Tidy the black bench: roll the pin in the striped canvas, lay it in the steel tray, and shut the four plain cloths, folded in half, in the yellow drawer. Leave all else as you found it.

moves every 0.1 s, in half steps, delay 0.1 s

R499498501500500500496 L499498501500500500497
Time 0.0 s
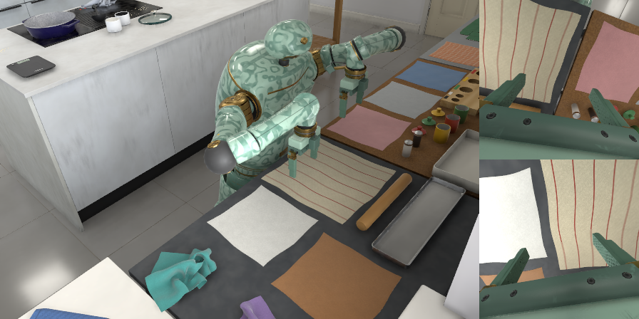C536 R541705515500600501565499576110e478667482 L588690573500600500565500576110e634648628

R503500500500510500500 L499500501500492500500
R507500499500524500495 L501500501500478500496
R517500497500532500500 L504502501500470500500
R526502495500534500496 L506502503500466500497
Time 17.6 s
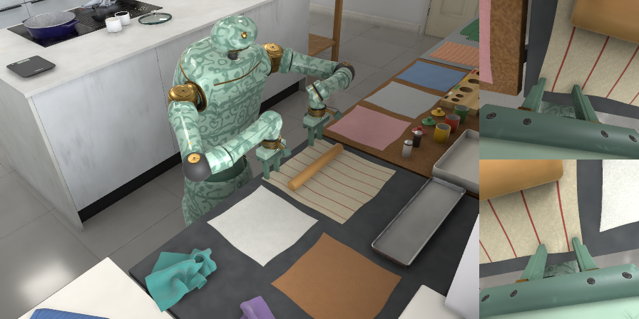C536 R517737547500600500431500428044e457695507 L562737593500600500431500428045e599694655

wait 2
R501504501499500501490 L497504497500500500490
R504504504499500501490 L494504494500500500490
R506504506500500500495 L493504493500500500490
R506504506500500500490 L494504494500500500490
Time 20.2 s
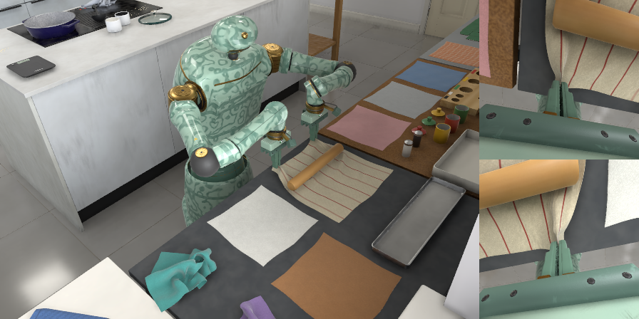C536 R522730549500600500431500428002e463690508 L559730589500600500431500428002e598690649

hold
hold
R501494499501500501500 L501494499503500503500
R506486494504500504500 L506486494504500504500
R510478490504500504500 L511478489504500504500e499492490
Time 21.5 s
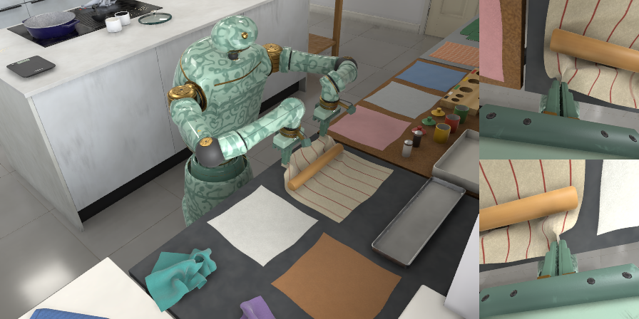C536 R530720541491599509431500428002e469681509 L567720581491599508431500428002e598682643

R526490475507500507500 L527490476507500507500
R524496476507500507500 L524496476506500506500
R524502476504500507500 L523500478506500506500
R523506478504500507500 L524506479506500506500
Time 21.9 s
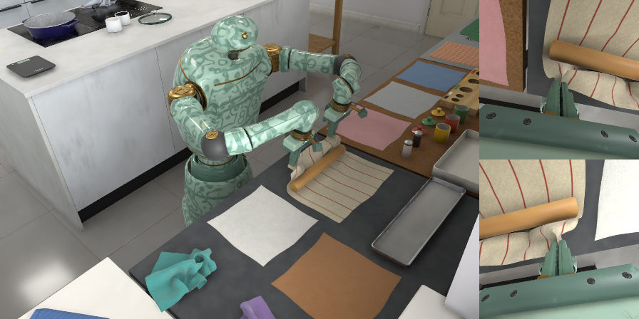C536 R535718536485598514431500428002e473677511 L573718576485598514431500428002e596678638

R523508480506500506500 L521508479506500506500
R519510482506500506500 L520508480506500506500
R517510483506500506500 L517510483506500506500
R514512486504500504500 L514512486504500504500
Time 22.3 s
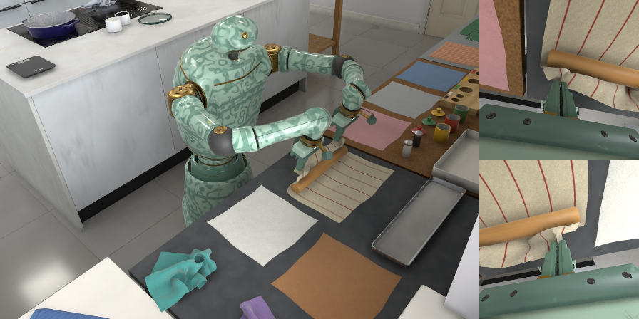C536 R540720531480596519431500428002e479676514 L578720571480596519431500428002e593676633

R513512487503500503500 L513514487503500503500
R511514489503500503500 L511516489503500503500
R511514489503500503500 L511516492503500503500
R509514492503500503500 L507512493503500503500
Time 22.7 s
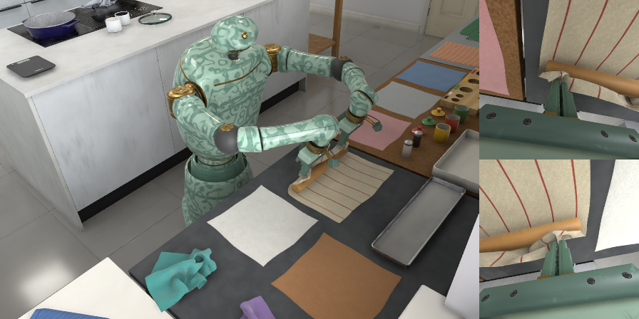C536 R543723528477595522431500428002e483676517 L581723568477595522431500428002e591676629

R504510496503500503500 L504508496503500503500
L503504497
hold
hold
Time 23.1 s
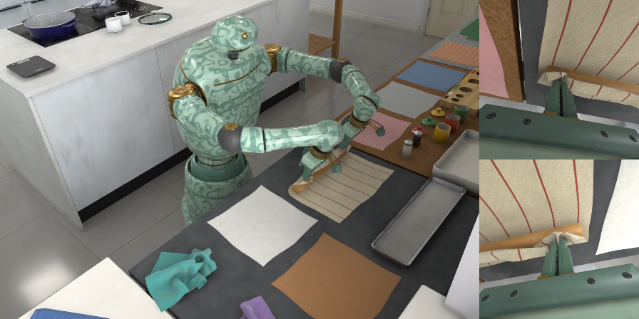C536 R545725527475594524431500428002e486676518 L583725567475594524431500428002e589677626

hold
L499498501
hold
R501500499 L501498499
R506500494501500501500 L504500496501500501500
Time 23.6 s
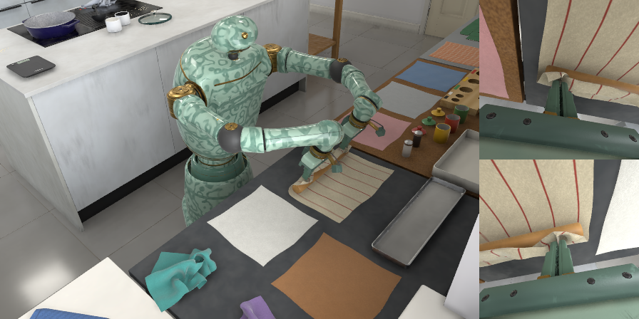C536 R545725527475594524431500428002e485676518 L583725567475594524431500428002e589677626

R510502490503500503500 L510504490503500503500
R514504486503500503500 L516506487
R516506485 L517506486501500501500
R514508486501500501500 L516506487501500501500
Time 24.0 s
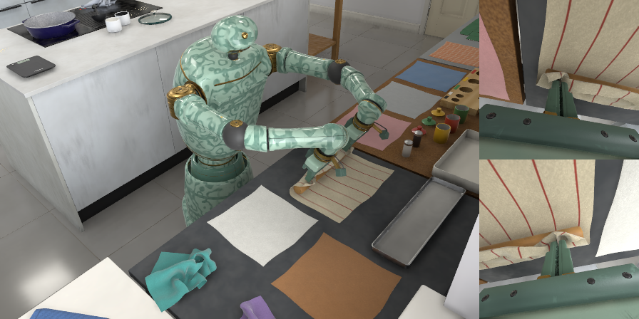C536 R547726524474593525431500428002e489676521 L586726564474593525431500428002e587676623

R511510489501500501500 L511510489501500501500
R509512492501500501500 L509512492501500501500
R507514493501500501500 L507516493501500501500
R506518494501500504500 L506518494501500501500
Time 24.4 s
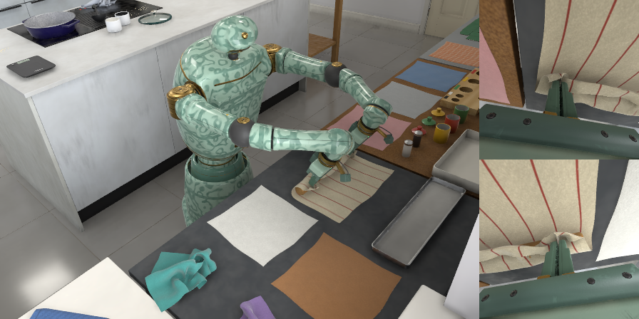C536 R550729522472592527431500428002e494676525 L588729562472592526431500428002e583676618

R504518496 L504518496503500503500
R503514497501500501500 L503516497
R501506499
hold
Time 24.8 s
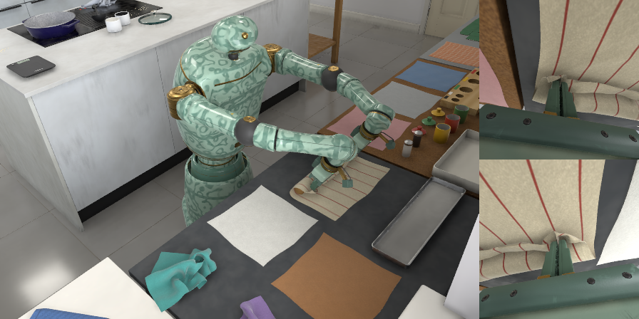C536 R551732521471591528431500428002e498678529 L589732561470591528431500428002e579678614

hold
hold
hold
hold
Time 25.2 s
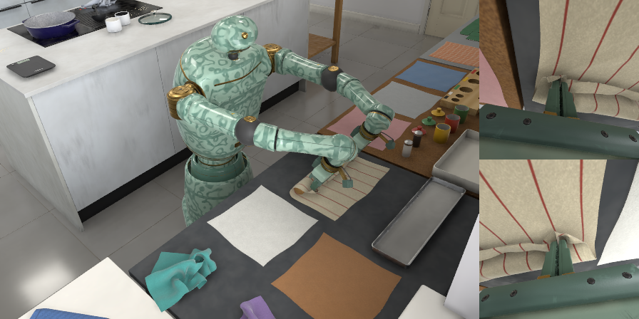C536 R551732521471591528431500428002e498678530 L589732561471591528431500428002e579678614

hold
R497500500500500500518 L499500501500500500518
hold
hold
hold
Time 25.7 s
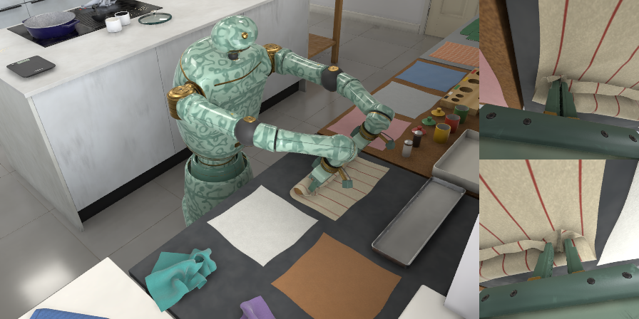C536 R551732521471591528431500428020e498678530 L589732561470591528431500428002e579678614

hold
hold
R501498501500500500503 L500498500500500500503
R500494500497500497500 L500494500497500497500
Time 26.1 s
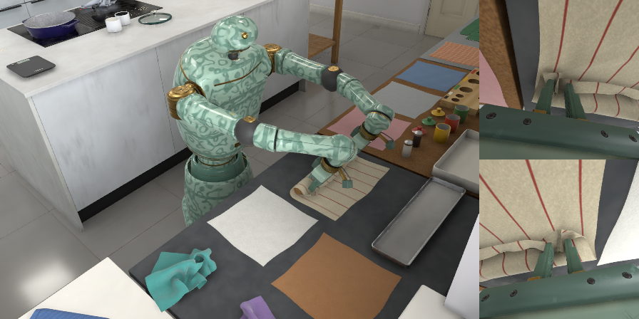C536 R551732521471591528431500428020e498678530 L589732561470591528431500428023e579678614

R501486499493500493504 L501486499493500493504
R503476497490500490500 L504476499490500490500
R503470497490500490503 L503470497490500490503
R503470497490500490500 L503472497490500490500
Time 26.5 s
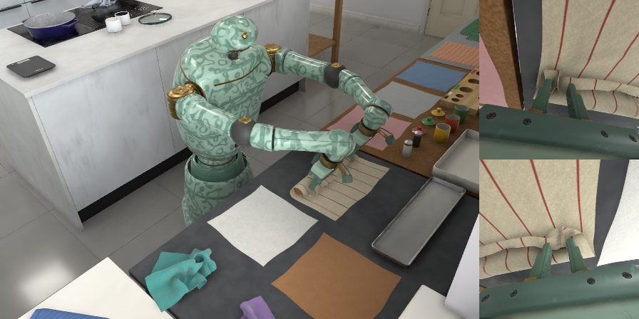C536 R551729520475594523431500428030e495677526 L590729560476594523431500428030e582677617

R503474497490500490503 L503476497490500490503
R501484499487500487500e471506476 L501482499487500487500
R500490500482500481504 L499488499482500481504
R499494504479500479500 L496494501480500477500
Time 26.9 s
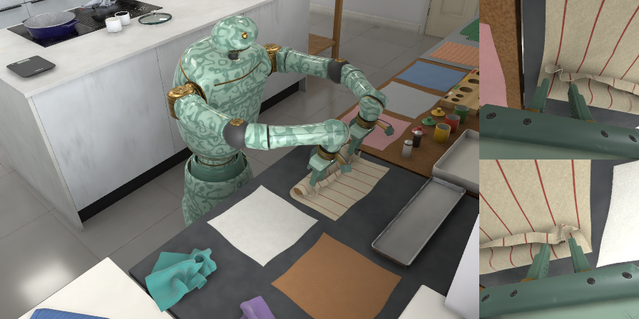C536 R552725520484598515431500428037e490675522 L590725560485598515431500428037e587675622

R497494508479500476503 L491494503479500479503e528520543
R493494513479500476500 L487494504479500479500
R490494515479500479503 L484494507479500479503
R489494520479500479500 L479494510478500477500
